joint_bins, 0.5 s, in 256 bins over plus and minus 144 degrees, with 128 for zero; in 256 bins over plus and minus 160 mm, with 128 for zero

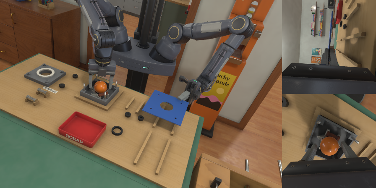R joints 6 50 32 87 -49 65 25, 521 -103 67, 0 0 -100, -34 94 0, 75. L joints 50 47 15 118 -76 -65 86, 513 256 97, 85 -52 0, 0 0 -100, 3. Torso joints 537. Base. Camera 1283 116 634, -81 -3 -59, -17 97 18

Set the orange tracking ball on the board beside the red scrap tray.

128 128 128 128 128 127 128 81 128 128 128 128 128 128 128 0 128 128 128 128
